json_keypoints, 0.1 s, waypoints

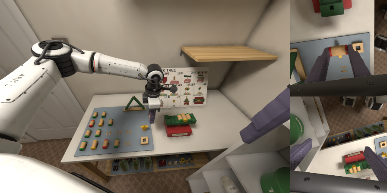R 310 -200 384, 0 0 -100, 0 100 0, 128. L 464 111 139, -1 0 -100, -91 -42 0, 43. Base. Head 20 41. Camera 149 29 569, 71 26 -66, 35 -94 0
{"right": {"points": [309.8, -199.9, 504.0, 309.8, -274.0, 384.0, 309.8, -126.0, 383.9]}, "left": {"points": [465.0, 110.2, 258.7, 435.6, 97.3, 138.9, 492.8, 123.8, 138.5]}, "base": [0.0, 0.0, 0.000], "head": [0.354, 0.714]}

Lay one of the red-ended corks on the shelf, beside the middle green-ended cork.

{"right": {"points": [310.8, -200.0, 503.5, 310.8, -273.9, 383.5, 310.8, -125.9, 383.6]}, "left": {"points": [514.7, 5.6, 272.5, 491.0, -5.0, 152.6, 537.5, 16.1, 152.5]}, "base": [-0.2, 0.0, 0.000], "head": [0.351, 0.715]}
